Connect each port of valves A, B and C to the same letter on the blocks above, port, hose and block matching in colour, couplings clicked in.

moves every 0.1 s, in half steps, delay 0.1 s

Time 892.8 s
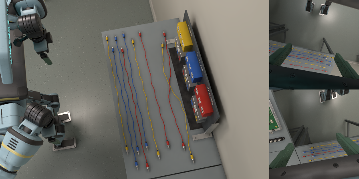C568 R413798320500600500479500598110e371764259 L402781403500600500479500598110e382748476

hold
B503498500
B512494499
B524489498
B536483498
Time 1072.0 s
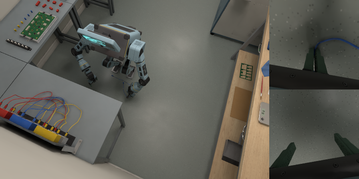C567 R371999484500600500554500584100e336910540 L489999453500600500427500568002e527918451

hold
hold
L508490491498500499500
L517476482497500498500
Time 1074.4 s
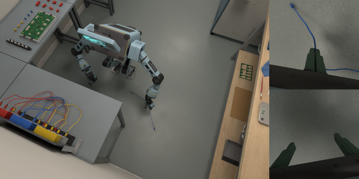C567 R371999484500600500554500584100e336910540 L552999395520592467431537562001e561887441

L563488448489500495500
L554496459490500493500
L525512483
L500528507
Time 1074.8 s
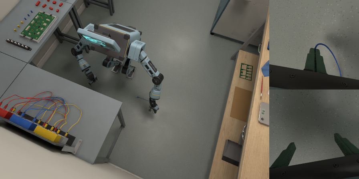C567 R371999484500600500554500584100e336910540 L564999385523589460432544559001e560887441

L482540524
L477544531502500501500
L475544531
L475544531502500501500
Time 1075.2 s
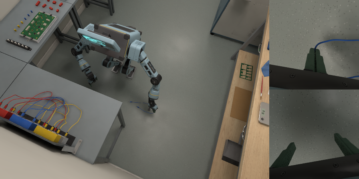C567 R371999484500600500554500584100e336910540 L561999390523589461432543559001e557893442

L475544531503500502500
L476542530
L476542530502500501500
L477542531502500501500
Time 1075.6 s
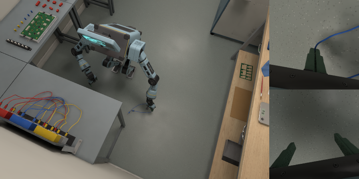C567 R371999484500600500554500584100e336910540 L555999397522590462432542560001e551901445

L482534524
L487522516502500501500
hold
L499502502
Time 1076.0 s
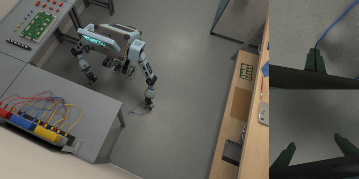C567 R371999484500600500554500584100e336910540 L552999401521591464431540560001e546907448

hold
hold
hold
hold
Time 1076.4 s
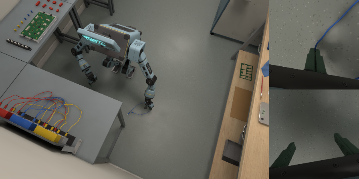C567 R371999484500600500554500584100e336910540 L552999401521591464431540560001e546907448

hold
hold
hold
hold
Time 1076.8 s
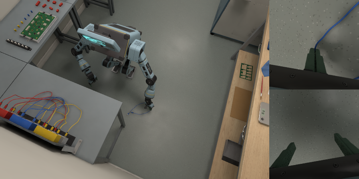C567 R371999484500600500554500584100e336910540 L552999401521591464431540560001e546907448

hold
hold
hold
hold
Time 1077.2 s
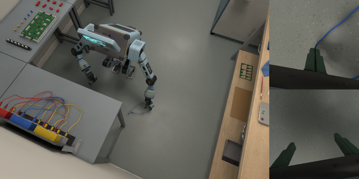C567 R371999484500600500554500584100e336910540 L552999401521591464431540560001e546907448

hold
hold
hold
hold
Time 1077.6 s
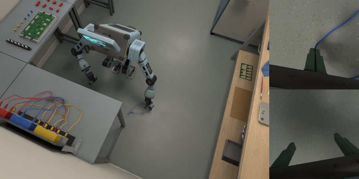C567 R371999484500600500554500584100e336910540 L552999401521591464431540560001e546907448

hold
hold
hold
hold
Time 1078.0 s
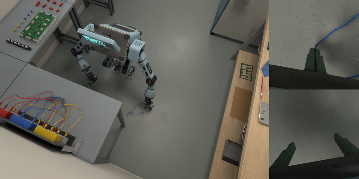C567 R371999484500600500554500584100e336910540 L552999401521591464431540560001e546907448

hold
hold
hold
hold
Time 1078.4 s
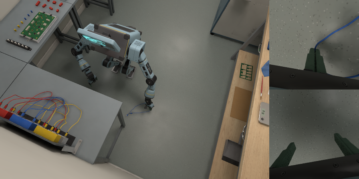C567 R371999484500600500554500584100e336910540 L552999401521591464431540560001e546907448

hold
hold
hold
hold
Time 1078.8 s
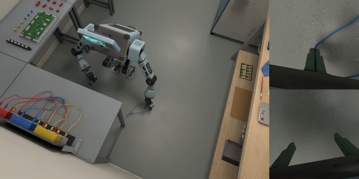C567 R371999484500600500554500584100e336910540 L552999401521591464431540560001e546907448

hold
hold
hold
hold
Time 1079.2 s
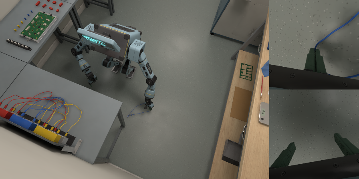C567 R371999484500600500554500584100e336910540 L552999401521591464431540560001e546907448

hold
hold
hold
hold
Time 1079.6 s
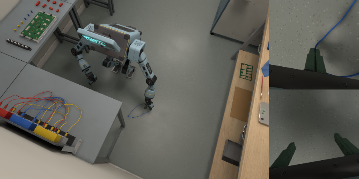C567 R371999484500600500554500584100e336910540 L552999401521591464431540560001e546907448

hold
hold
hold
L499500502500500500539
